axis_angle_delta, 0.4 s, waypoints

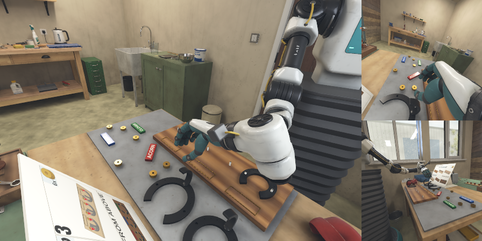R 517 -427 142, 10 -50 -86, -63 -70 33, 35, tips 15 22 125, 21 72 125, 4 72 125, -12 73 122, -27 74 109. Base. Camera 862 -290 447, -80 -34 -50, -42 91 5

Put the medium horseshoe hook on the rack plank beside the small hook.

position: 0.7 2.0 0.3; rotation: 0.22 0.17 0.96 22.2; thumb: 0.0 0.0 0.0; index: 0.0 0.0 0.0; middle: 0.0 0.0 0.0; ring: 0.0 0.0 0.0; little: 0.1 0.0 0.0
